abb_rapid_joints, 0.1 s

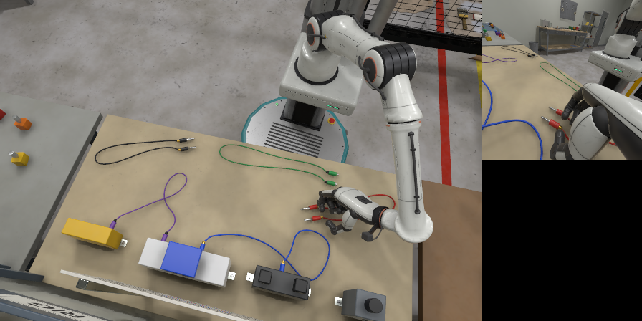R joints -34 55 71 -61 112 154, 600 187 845, 29 -34 -90, -76 -65 0, 13, tips 24 42 155, 24 92 157, 9 61 105, -14 57 94, -30 55 84. Torso joints 522. Base. Camera 949 29 1875, -40 -16 -90, -35 94 -1
MoveAbsJ [-33.8,55.3,70.7,-61.1,111.7,153.9], vmax, fine, tool0;
g_MoveTo 12.9;
Set_thumb [24.2,42.4,154.9];
Set_index [24.3,91.9,156.6];
Set_middle [9.1,61.3,105.3];
Set_ring [-13.8,57.0,93.8];
Set_little [-30.5,55.2,84.2];
Set_torso [522.1];
Set_base [0.0,0.0,0.0];

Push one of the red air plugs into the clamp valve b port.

MoveAbsJ [-33.5,54.6,73.0,-61.1,107.2,154.0], vmax, fine, tool0;
g_MoveTo 13.1;
Set_thumb [24.3,42.4,155.0];
Set_index [24.3,91.5,156.1];
Set_middle [8.3,61.7,105.3];
Set_ring [-13.8,57.0,93.9];
Set_little [-29.8,55.4,83.4];
Set_base [0.0,0.1,0.0];
